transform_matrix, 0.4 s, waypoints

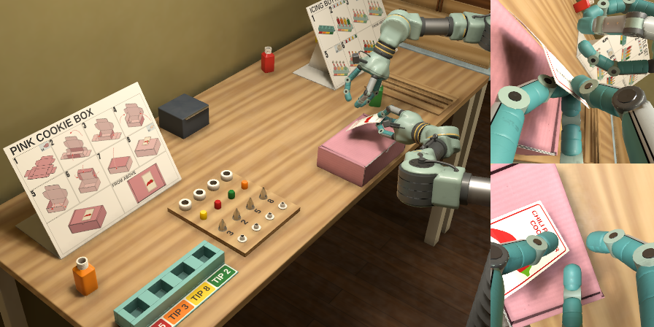R 681 -209 164, 27 39 -88, 46 -86 -24, 30, tips 0 -23 147, 20 12 147, -19 11 147. L 590 -167 152, 79 -56 -25, 25 -7 97, 0, tips 0 7 147, 7 -5 146, -7 -5 147. Base. Camera 285 1408 1123, 34 -73 -59, -90 -43 1
right matrix: 0.847 0.457 0.273 0.681 0.338 -0.858 0.388 -0.209 0.411 -0.236 -0.880 0.164; gripper: 0.030; thumb: 0.000 -0.023 0.147; index: 0.020 0.012 0.147; middle: -0.019 0.011 0.147
left matrix: 0.559 0.253 0.789 0.590 0.824 -0.066 -0.563 -0.167 -0.090 0.965 -0.246 0.152; gripper: 0.000; thumb: 0.000 0.007 0.147; index: 0.007 -0.005 0.146; middle: -0.007 -0.005 0.147
base: 0.000 0.000 0.000

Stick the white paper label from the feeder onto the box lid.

right matrix: 0.843 0.468 0.267 0.680 0.350 -0.852 0.388 -0.188 0.409 -0.234 -0.882 0.152; gripper: 0.029
left matrix: 0.649 0.252 0.718 0.589 0.755 -0.102 -0.647 -0.166 -0.090 0.962 -0.257 0.148; thumb: 0.000 0.002 0.145; index: 0.004 -0.002 0.144; middle: -0.003 -0.002 0.144
